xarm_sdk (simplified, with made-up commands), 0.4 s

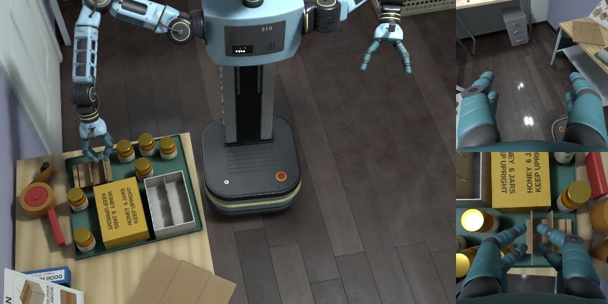R 373 -538 901, 45 6 -89, 14 -99 0, 15, tips 19 -15 131, 19 15 131, -19 16 132, -19 -15 131. L 329 367 1146, 80 -18 -57, -25 -97 -4, 112, tips 19 66 131, 19 -66 131, -19 -66 131, -19 66 131. Base. Camera 1488 -185 2547, -55 3 -84, 10 99 -3
right.set_servo_cartesian([373.4, -538.1, 901.0, 179.9, -27.0, 8.2])
right.set_gripper_position(111)
right.move_thumb(18.8, -15.3, 131.3)
right.move_index(18.6, 15.5, 131.5)
right.move_middle(-18.6, 15.5, 131.5)
right.move_ring(-18.6, -15.3, 131.3)
left.set_servo_cartesian([328.6, 367.2, 1146.1, -175.7, -55.1, -18.2])
left.set_gripper_position(850)
left.move_thumb(18.6, 66.1, 131.0)
left.move_index(18.6, -66.2, 131.0)
left.move_middle(-18.6, -66.2, 131.0)
left.move_ring(-18.6, 66.2, 131.0)
base.move(0.0, 0.0, 0.0)

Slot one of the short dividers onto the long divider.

right.set_servo_cartesian([374.3, -537.3, 859.3, 179.9, -27.1, 8.2])
right.set_gripper_position(115)
right.move_thumb(18.9, -16.0, 131.1)
right.move_index(18.6, 15.8, 131.4)
right.move_middle(-18.6, 15.6, 131.5)
right.move_ring(-18.6, -15.4, 131.3)
left.set_servo_cartesian([328.9, 366.9, 1146.1, -175.7, -55.1, -18.2])
